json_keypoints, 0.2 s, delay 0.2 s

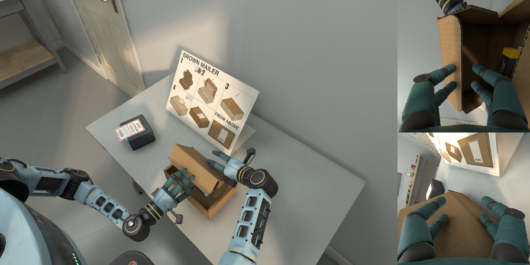R 617 -43 105, 12 84 -53, 42 -53 -74, 62, tips 19 -39 131, 19 39 131, -19 39 131, -19 -39 131. L 482 -21 139, 99 0 10, 10 0 -99, 27, tips 18 22 131, 19 -21 131, -19 -21 131, -19 22 131. Base. Camera 259 -343 852, 42 47 -77, 71 -71 -5
{"right": {"points": [603.5, -143.9, 168.5, 600.3, -21.5, 135.3, 634.4, -64.6, 74.4], "thumb": [18.7, -39.0, 130.8], "index": [18.6, 39.3, 131.1], "middle": [-18.6, 39.0, 131.3], "ring": [-18.6, -39.1, 131.0]}, "left": {"points": [363.1, -20.3, 126.6, 484.8, -20.6, 115.3, 480.1, -20.6, 162.2], "thumb": [18.5, 22.3, 131.4], "index": [18.6, -21.0, 130.8], "middle": [-18.6, -21.0, 130.9], "ring": [-18.6, 22.2, 131.0]}, "base": [0.0, 0.0, 0.000]}

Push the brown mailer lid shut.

{"right": {"points": [595.3, -138.7, 169.2, 590.4, -17.5, 132.1, 630.2, -61.3, 74.9], "index": [18.6, 39.5, 131.2], "middle": [-18.6, 39.9, 131.3], "ring": [-18.6, -39.3, 131.0]}, "left": {"points": [355.4, -15.3, 150.6, 469.8, -16.3, 107.3, 477.7, -16.4, 154.4], "thumb": [18.5, 22.9, 131.3], "index": [18.6, -21.5, 129.9], "middle": [-18.6, -21.6, 129.8], "ring": [-18.6, 23.1, 131.0]}, "base": [-0.2, 0.1, 0.000]}
